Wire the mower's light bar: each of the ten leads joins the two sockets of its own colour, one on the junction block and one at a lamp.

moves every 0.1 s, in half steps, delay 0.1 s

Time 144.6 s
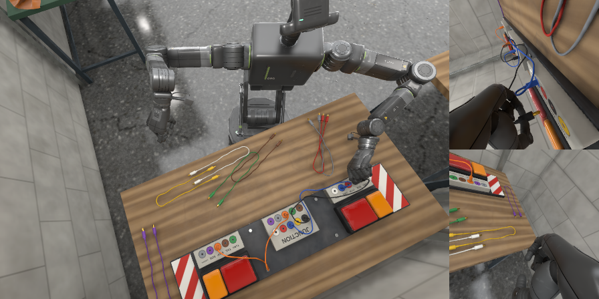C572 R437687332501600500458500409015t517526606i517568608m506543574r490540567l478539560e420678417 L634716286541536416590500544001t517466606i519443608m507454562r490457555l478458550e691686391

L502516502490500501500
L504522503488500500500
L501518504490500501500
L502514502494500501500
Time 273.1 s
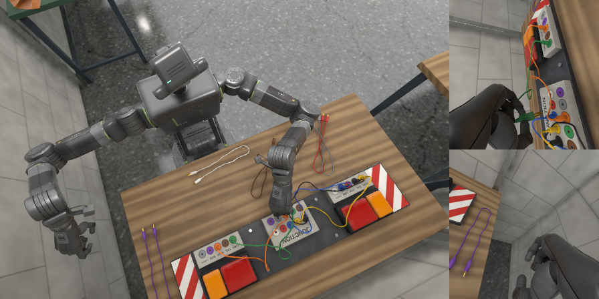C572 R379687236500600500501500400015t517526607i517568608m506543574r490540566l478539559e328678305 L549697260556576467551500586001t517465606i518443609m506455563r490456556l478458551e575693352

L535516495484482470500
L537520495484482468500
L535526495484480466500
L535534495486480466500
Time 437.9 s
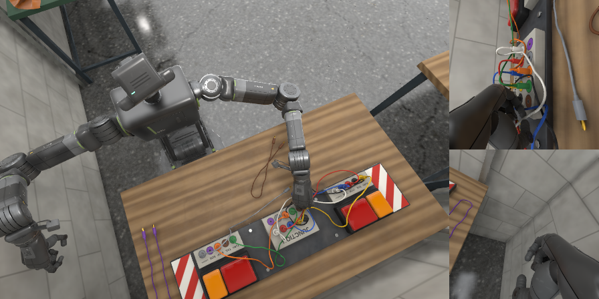C572 R357687226500600500502500400015t517526607i517568608m506543574r490540566l478539559e304678295 L575726269554582481533500595000t518464607i519448609m507457574r490460566l479461560e559697376

Lt500496500i501505499
Li501505498
Lt500497498i500503498
Lt500493496i501507495m500500497r500500498l500500498
Lt501490494i502510493r500500497
Lt501489494m500500497r500500497l501500497
Li502510493m500500497r500500497
Lm500500497r500500497l501499498
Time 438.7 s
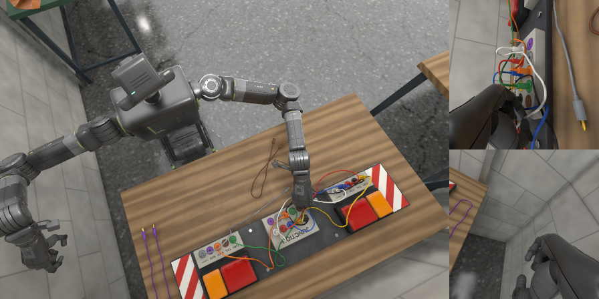C572 R357687226500600500502500400015t517526607i517568608m506543574r490540566l478539559e304678295 L575726269554582481533500595000t518463606i519448608m507456571r490460564l479461557e559697376

Lm500500497r500500497l500500498
Lm500500497r500500497l500500498
Lm500500497r500500497l500500498
L500496502m500500497r500499497l500499498
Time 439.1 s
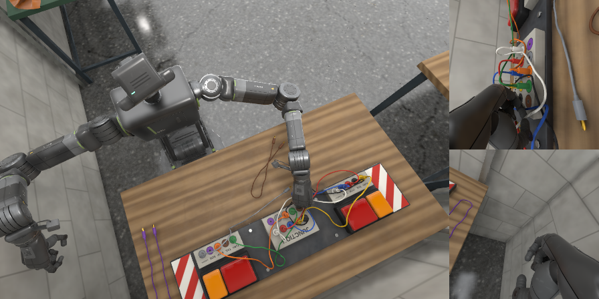C572 R357687226500600500502500400015t517526607i517568608m506543574r490540566l478539559e304678295 L575726269554582481533500595000t518463606i520448608m507456567r490460560l479460554e559697376

L498482502m500500497l500499498
L496462501r500499498l500499498
L494446499m500499498r500499498
L492436499l500499499
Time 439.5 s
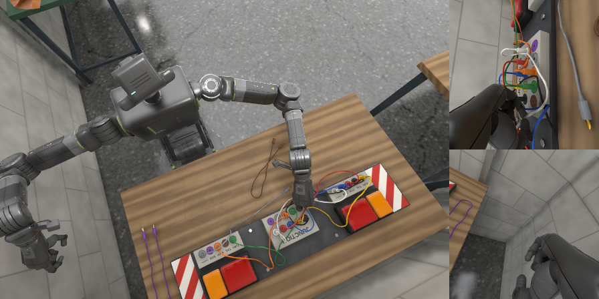C572 R357687226500600500502500400015t517526607i517568608m506543574r490540566l478539559e304678295 L575721269554582481533500595000t518463606i520448608m507456564r490459557l478459552e559696376

L492422497r499499499
L493408491r499498499
L492398481
L492392467e493462432
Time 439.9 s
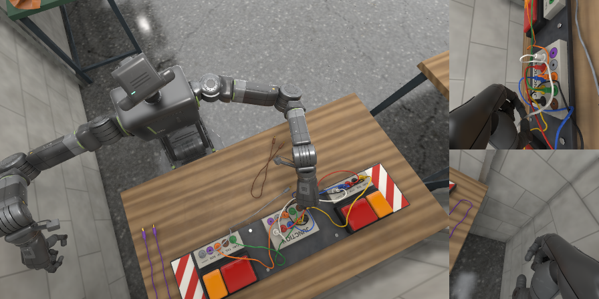C572 R357687226500600500502500400015t517526607i517568608m506543574r490540566l478539559e304677295 L573702266554582481533500595000t518463606i520448608m507455563r490458556l478458551e559691368

L499404445e486456422
L512420427
L526454411
L537486402
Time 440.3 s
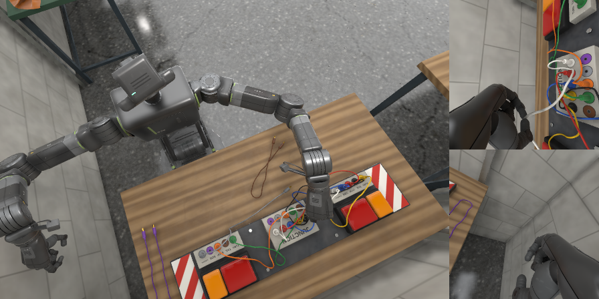C572 R357687226500600500502500400015t517526607i517568608m506543574r490540566l478539559e305678294 L576687252554582482532499595000t518463607i520449608m507455563r490457556l478458551e554682350

L537518404
L534538414
L527552431
L521556450i501509493
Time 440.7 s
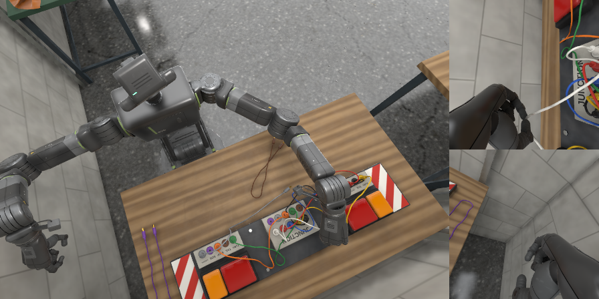C572 R358686226500600500502500400015t517526607i517568608m506543574r490540566l478539559e305678294 L585693237553583482532499595000t519465607i520450608m507455563r490457556l478458551e548681337

L515556466
L511548475
L506528487
L501510496
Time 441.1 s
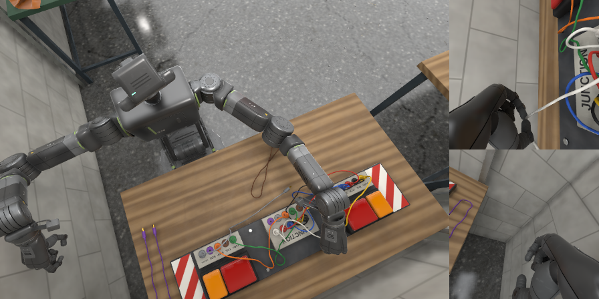C572 R357687226500600500502500400015t517526607i517568608m506543574r490540566l478539559e304678295 L588704230554582482533500595000t519465607i520450608m507455563r490457556l478458551e543683330

L498500500
hold
Li501509494
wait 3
L501526496
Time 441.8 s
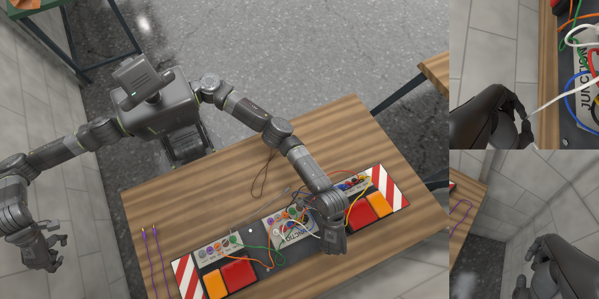C572 R357687226500600500502500400015t517526607i517568608m506543574r490540566l478539559e304678295 L588705230554582482533500595000t519465607i520450608m507455563r490457556l478458551e543684329

L503554494
L505572493
L507568493
L507568495
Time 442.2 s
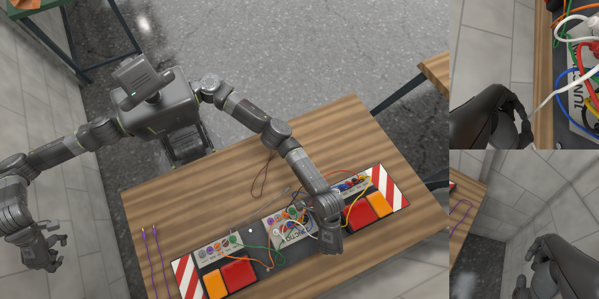C572 R357687226500600500502500400015t517526607i517568608m506543574r490540566l478539559e304678295 L589715229554582481533500594000t519465607i520450608m507455563r490457556l478458551e542689328

L506564497
L504540499
L500514500
hold
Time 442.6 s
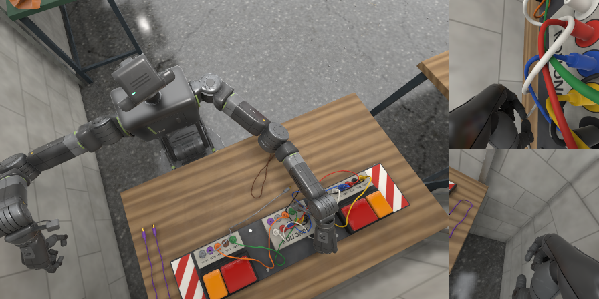C572 R357687226500600500502500400015t517526607i517568608m506543574r490540566l478539559e304678295 L590726228554582481533500595000t519465607i520450608m507455563r490457556l478458551e540693328

hold
L500498500
hold
hold
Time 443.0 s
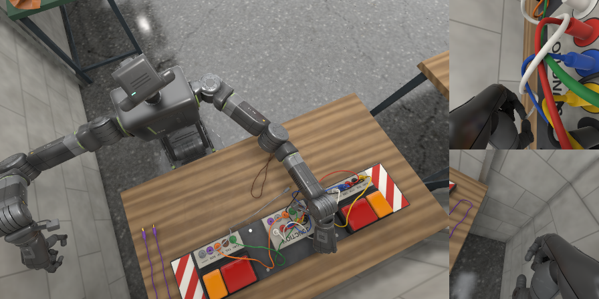C572 R357687226500600500502500400015t517526607i517568608m506543574r490540566l478539559e304678295 L590726228554582481533500595000t519465607i520450608m507455563r490457556l478458551e540693328

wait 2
Lt499494496i500501497m500500502r500501502l500501501
Lt498505499i498487500m500500504r500502507l501501502
Lt497513498i497477500m500502508r500502506l501502507
Lt498516500i497477501m500501509
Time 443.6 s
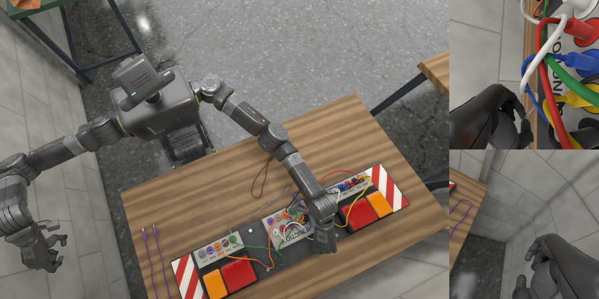C572 R357687226500600500502500400015t517526607i517568608m506543574r490540566l478539559e304678295 L590726228554582481533500595003t518467606i519443607m507455566r490459560l478459553e540693327

Lt499514500i499487500r500500502
Lt499509500r500500502l500501502
Lt500502500r500500502l500500502
Lt500498500r500500502l500500501
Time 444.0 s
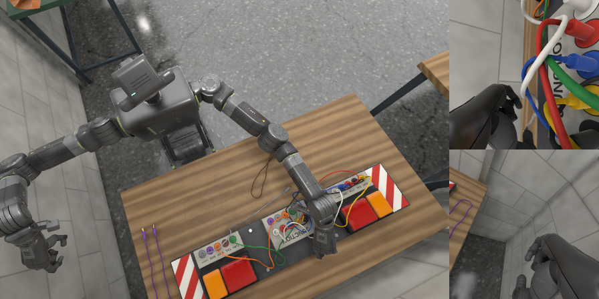C572 R357687226500600500502500400015t517526607i517568608m506543574r490540566l478539559e304678295 L590726227554582481533500594027t516483607i517425608m507456574r490460564l478461558e540693327

Lt501497500r500500502
Lt500498500
hold
L501498504
L503498510
L502498516
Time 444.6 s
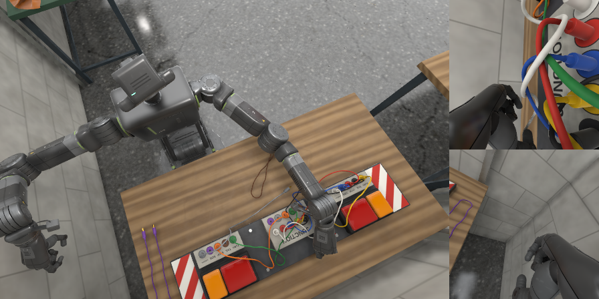C572 R357687226500600500502500400015t517526607i517568608m506543574r490540566l478539559e304678295 L590726227554582481533500595024t516481606i517425608m507456574r490460566l478461559e540693327

L503496521
L504490519e515498520
L502476512
L501462506
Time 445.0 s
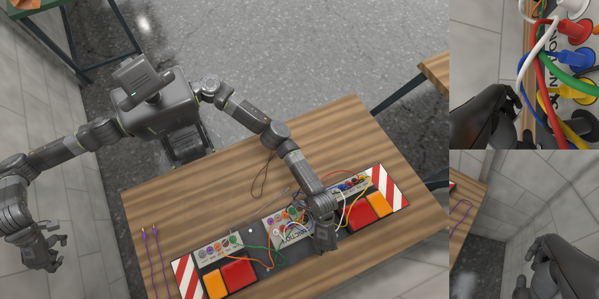C572 R357687226500600500502500400015t517526607i517568608m506543574r490540566l478539559e304678295 L591725231554582481533500595024t516480606i517425608m507456574r490460566l478461559e543694331

L498444502
L499430504
L501414506
L501412510
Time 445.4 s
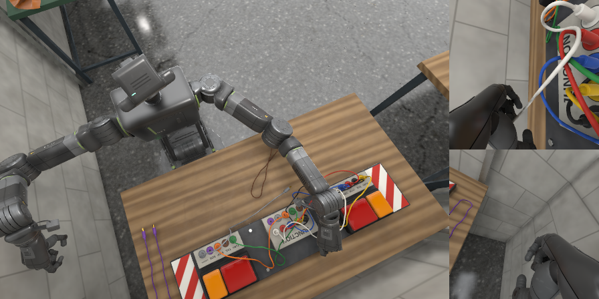C572 R357687226500600500502500400015t517526607i517568608m506543574r490540566l478539559e304678295 L591715231554582481533500595024t516480606i517425608m507456574r490460566l478461559e544689331

L501440508
L501476506
hold
hold
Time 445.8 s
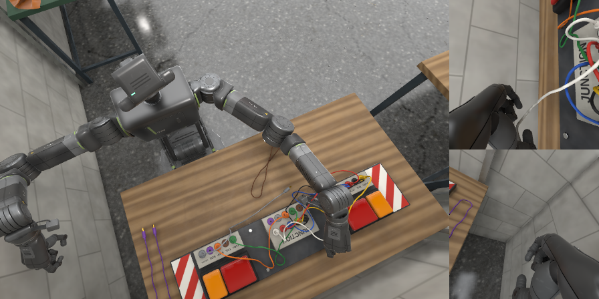C572 R357687226500600500502500400015t517526607i517568608m506543574r490540566l478539559e304678295 L591703232554582481533500595024t516480606i517425608m507456574r490460566l478461559e543683330

hold
hold
hold
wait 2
L499512504t499506503i498494503
